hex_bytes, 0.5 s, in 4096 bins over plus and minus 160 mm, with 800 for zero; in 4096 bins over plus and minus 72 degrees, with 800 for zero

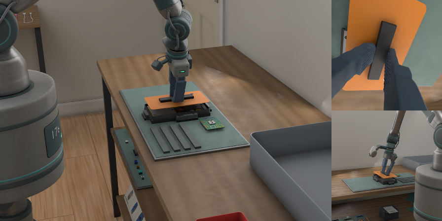R 6 634 1638, -7 97 25, -24 -26 94, 21. Base. Camera 706, -1 39 92, 100 4 0

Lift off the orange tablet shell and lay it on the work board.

802AD58D87F6801801DCE800800800
